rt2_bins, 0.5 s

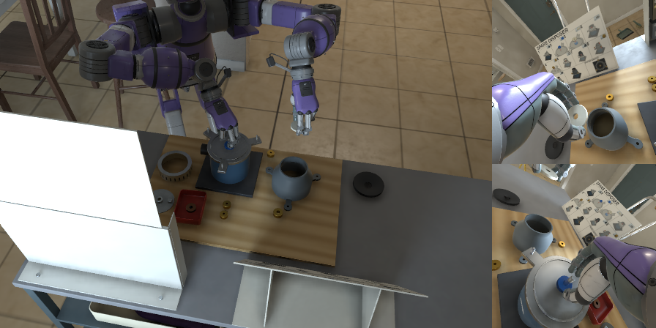R 502 -29 169, 5 -1 -100, 98 17 5, 30, tips 15 23 124, 23 68 125, 6 69 125, -10 42 58. L 604 154 255, 0 0 -100, -99 17 0, 39, tips 15 -21 124, 24 -74 125, 6 -74 125, -10 -43 56. Base. Camera 1389 -338 1148, -60 25 -76, 38 93 1

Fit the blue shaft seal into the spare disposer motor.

0 99 84 166 129 132 129 166 128 128 128 128 128 128 128 128 128 128 127 133 106 88 120 128 128 128 192 128 128 128 128 128 128 128 128 128 128 128 128 128 128 128
